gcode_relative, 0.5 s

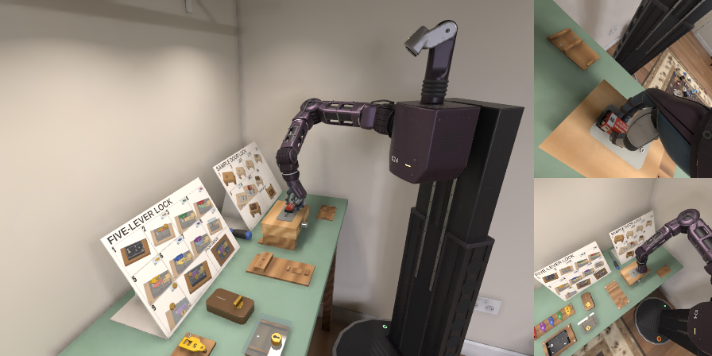R 386 -258 119, 33 -23 -92, -75 52 -40, 23, tips 13 21 104, 20 56 105, 6 57 105, -8 33 50, -18 33 45. Base. Camera 728 751 652, -22 -90 -37, -97 24 -2

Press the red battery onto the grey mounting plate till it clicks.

G91 G1 X1.0 Y1.2 Z2.6 A4.4 B6.5 C0.3 S7.0
M100 (thumb) 0.0 1.2 -0.1
M100 (index) 0.2 -1.2 -0.3
M100 (middle) -0.6 -1.2 -0.8
M100 (ring) 0.1 0.9 -2.1
M100 (little) -0.4 1.2 -2.0
